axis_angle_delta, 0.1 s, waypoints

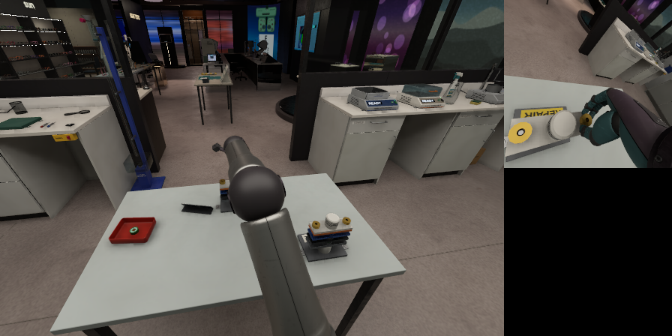R 725 -35 153, 0 1 -100, 74 -67 -1, 18, tips 14 31 124, 24 64 125, 6 64 125, -10 40 59, -21 39 53. Base. Camera 29 131 672, 81 -22 -54, -26 -97 0

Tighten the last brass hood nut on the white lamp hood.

position: 0.0 0.1 0.1; rotation: -0.54 -0.23 0.81 1.2; gripper: 0.4; thumb: 0.0 -0.1 0.0; index: 0.0 0.1 0.0; middle: 0.0 0.1 0.0; ring: 0.0 0.0 0.2; little: 0.0 0.0 0.1
base: 0.0 0.0 0.0
